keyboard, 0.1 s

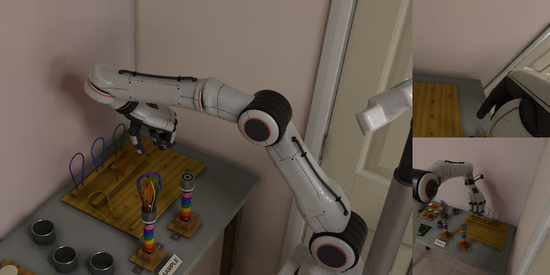R -74 1192 1426, -1 100 2, 92 0 38, 22, tips 22 34 177, 22 93 179, 9 62 105, -14 57 94, -30 55 84. Base. Camera 1395, 4 63 78, 100 -6 0

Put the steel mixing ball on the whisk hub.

> a8 f1 w8 q3 x11 index 0 -4 -1
